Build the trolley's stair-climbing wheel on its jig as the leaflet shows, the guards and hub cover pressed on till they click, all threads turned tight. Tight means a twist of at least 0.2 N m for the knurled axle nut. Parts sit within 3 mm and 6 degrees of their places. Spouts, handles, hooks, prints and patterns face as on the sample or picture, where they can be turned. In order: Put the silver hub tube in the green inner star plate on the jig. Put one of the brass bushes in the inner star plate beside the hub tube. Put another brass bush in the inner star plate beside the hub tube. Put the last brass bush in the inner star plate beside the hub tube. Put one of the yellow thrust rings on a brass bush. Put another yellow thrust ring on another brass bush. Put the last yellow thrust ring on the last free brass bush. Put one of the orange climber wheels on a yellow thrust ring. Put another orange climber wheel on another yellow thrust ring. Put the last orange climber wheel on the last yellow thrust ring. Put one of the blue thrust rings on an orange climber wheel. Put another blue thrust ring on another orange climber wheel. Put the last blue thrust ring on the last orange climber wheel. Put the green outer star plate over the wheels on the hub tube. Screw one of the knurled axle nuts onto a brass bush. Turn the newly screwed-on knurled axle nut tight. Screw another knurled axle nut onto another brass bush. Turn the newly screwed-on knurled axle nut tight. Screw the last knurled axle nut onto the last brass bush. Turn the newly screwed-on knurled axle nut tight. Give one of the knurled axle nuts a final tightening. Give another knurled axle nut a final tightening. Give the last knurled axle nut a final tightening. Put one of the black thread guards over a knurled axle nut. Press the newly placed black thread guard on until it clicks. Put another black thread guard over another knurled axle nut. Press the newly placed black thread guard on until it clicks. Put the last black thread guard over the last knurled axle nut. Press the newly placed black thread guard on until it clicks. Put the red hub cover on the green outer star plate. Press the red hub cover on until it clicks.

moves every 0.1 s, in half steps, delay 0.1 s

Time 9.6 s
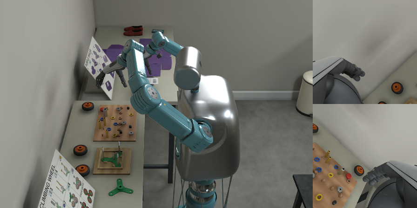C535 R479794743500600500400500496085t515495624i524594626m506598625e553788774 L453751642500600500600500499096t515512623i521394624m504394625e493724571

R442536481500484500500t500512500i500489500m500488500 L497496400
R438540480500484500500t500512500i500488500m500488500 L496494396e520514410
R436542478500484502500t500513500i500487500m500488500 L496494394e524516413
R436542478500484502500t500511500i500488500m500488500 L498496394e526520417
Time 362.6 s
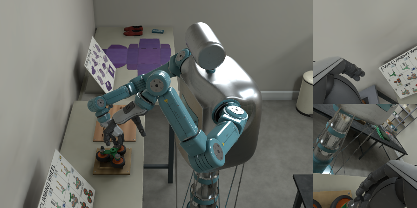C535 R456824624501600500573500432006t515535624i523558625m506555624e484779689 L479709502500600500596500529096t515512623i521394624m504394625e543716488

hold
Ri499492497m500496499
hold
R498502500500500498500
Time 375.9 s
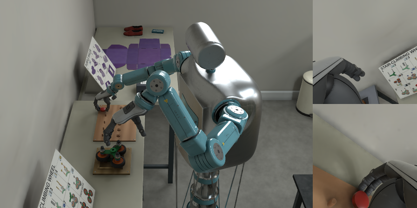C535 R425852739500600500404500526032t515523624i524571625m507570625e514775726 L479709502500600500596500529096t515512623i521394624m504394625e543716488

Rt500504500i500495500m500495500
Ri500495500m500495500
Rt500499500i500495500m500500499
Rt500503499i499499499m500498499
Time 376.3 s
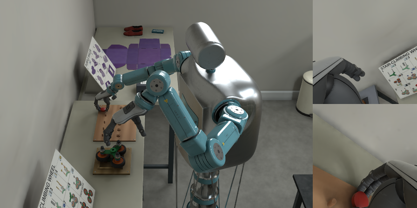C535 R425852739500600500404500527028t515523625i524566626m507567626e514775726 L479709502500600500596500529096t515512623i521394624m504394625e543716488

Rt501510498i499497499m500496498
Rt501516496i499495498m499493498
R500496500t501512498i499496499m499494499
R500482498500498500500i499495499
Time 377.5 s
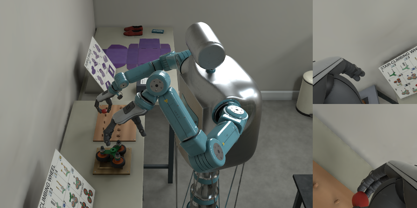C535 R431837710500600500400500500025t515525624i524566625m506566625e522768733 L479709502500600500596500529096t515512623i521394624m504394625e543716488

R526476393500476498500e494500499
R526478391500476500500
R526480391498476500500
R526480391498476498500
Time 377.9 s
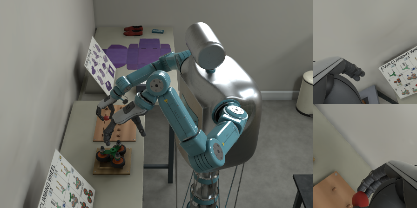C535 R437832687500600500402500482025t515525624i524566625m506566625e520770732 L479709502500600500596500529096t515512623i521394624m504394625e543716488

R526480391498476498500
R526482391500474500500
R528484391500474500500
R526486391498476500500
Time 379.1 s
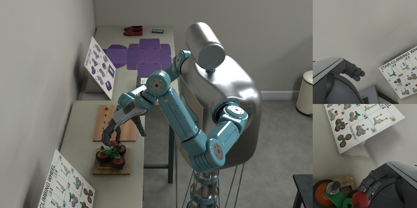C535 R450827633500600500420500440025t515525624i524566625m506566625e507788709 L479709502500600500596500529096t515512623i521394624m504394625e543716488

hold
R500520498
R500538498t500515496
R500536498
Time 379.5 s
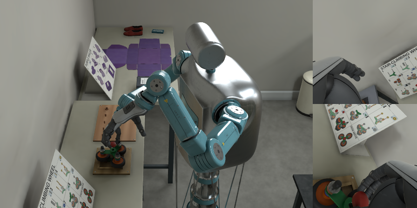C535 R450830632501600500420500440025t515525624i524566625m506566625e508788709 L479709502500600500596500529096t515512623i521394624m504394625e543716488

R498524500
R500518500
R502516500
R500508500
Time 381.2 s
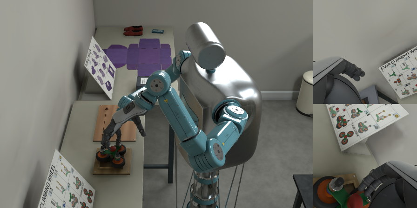C535 R450831633500600500420500440034t515522624i524571625m506572625e509789709 L479709502500600500596500529096t515512623i521394624m504394625e543716488

hold
R500498498t500505500i500495500m500494500
Rt500511500i500489500m500489500
Rt500511500i500488500m500488500
Rt500511500i500490500m500494500
R498502500t500503500m500494500
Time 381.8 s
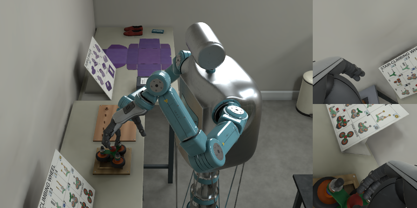C535 R450831633500600500420500440014t515532624i524561625m506561626e508789708 L479709502500600500596500529096t515512623i521394624m504394625e543716488

Rt500503500
R500500500t500502499i499498499m500497499
Rt501513496i498493498m499494497
Rt500501500i500499500m500499500
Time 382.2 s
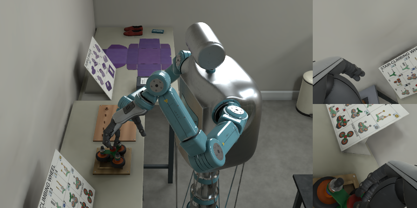C535 R450831633500600500420500440005t515536624i524556625m506557625e508789708 L479709502500600500596500529096t515512623i521394624m504394625e543716488

Rt501509497i499496499m500495498
R500502500t502516493i499492497m500492496
R500504500t500496502i501503501m500502501
R500506500t499493503i501504501m500505502
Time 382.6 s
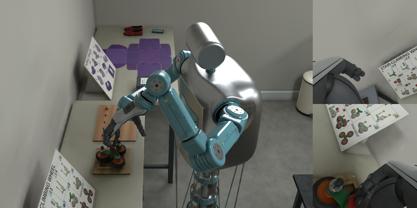C535 R450831633500600500420500440000t516545621i523553624m506551623e508789708 L479709502500600500596500529096t515512623i521394624m504394625e543716488

R500510500
R500514500
R502520502500500500500t500497501i500502501
R502522502t500497501
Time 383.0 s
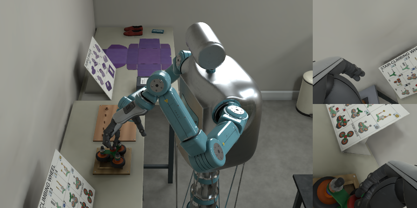C535 R450832632500600499420499440002t515539624i524556625m506556625e509789708 L479709502500600500596500529096t515512623i521394624m504394625e543716488

R502526504
Rt500496501
hold
R500514504t500495501
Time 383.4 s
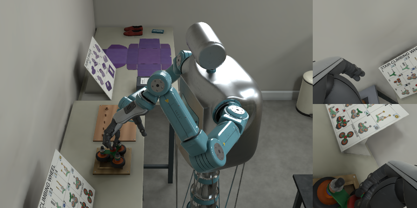C535 R450832632499600499420499440003t515539624i524557626m506557625e509789708 L479709502500600500596500529096t515512623i521394624m504394625e543716488

R502502504
R500484502
R502468502t500495501
R500464500t500501500
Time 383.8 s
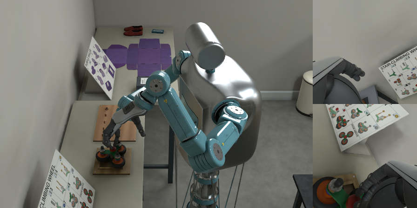C535 R450829633500600500420500440007t515534625i524557626m506557625e508788709 L479709502500600500596500529096t515512623i521394624m504394625e543716488

R500474500
R500486500
hold
Rt500501500
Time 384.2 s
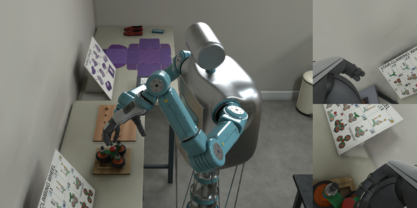C535 R450825633500600500420500440006t515536625i524557626m506557625e507787709 L479709502500600500596500529096t515512623i521394624m504394625e543716488

hold
R500498504t500498500i500502499m500503500
R506480520t500492500i500508500m500508501
R516462541t500486500i500513500m500514500
R524446560t500483500i500517500m500517500
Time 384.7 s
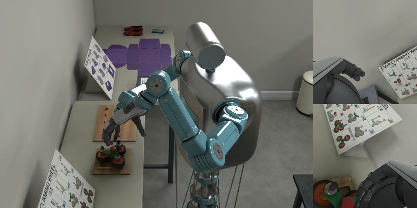C535 R451822635500600500420500440014t515533625i524562625m506562625e508784714 L479709502500600500596500529096t515512623i521394624m504394625e543716488

R527434572t500481500i500518500m500518500
R527432576t500481500i500518500m500518500
R527436576t500485500i500514500m500514500
R524452566
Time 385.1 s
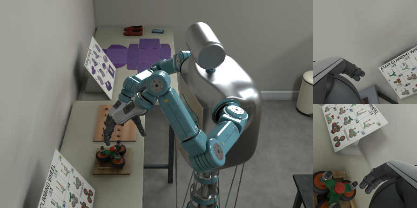C535 R456808651500600500420499440058t515511625i524583626m506584625e513768730 L479709502500600500596500529096t515512623i521394624m504394625e543716488

R519468550
R511484527e511436529
Ri500501500
hold
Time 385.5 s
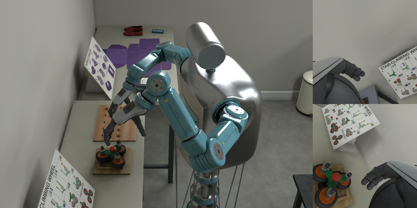C535 R460802659500600500420500440069t515504625i524589626m506589625e516755737 L479709502500600500596500529096t515512623i521394624m504394625e543716488

hold
hold
hold
hold
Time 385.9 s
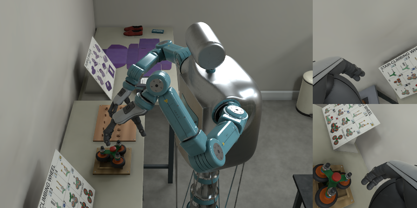C535 R460802659500600500420500440070t515504625i524589626m506589625e516754738 L479709502500600500596500529096t515512623i521394624m504394625e543716488

hold
hold
hold
hold
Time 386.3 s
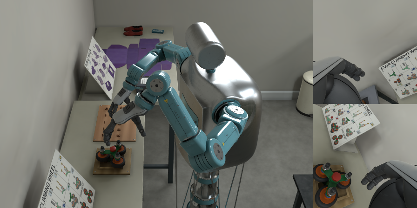C535 R460803659500600500420500440070t515504625i524589626m506589625e516754738 L479709502500600500596500529096t515512623i521394624m504394625e543716488

done
